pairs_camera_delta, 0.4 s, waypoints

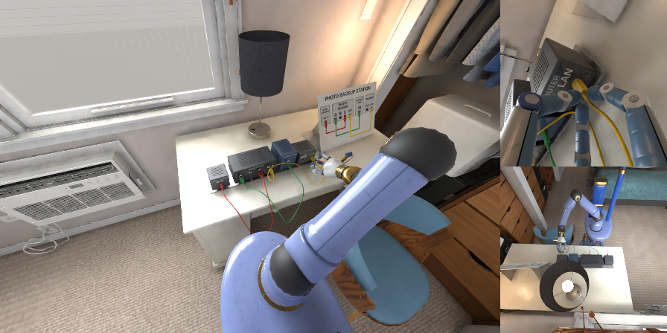R 327 -22 820, -30 -28 91, 19 92 34, 13, tips 0 -12 141, 15 5 143, -15 6 143. Base. Camera 654, 0 -66 -75

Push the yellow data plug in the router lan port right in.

position x=+0 y=-1 z=-2 rotation rx=-2.7 ry=+0.5 rz=-0.4 grip=+15 thumb thumb_x=+0 thumb_y=-10 thumb_z=+5 index index_x=+4 index_y=+5 index_z=+3 middle middle_x=-4 middle_y=+4 middle_z=+3 | base forward=+0 left=+0 turn_left=+0.0
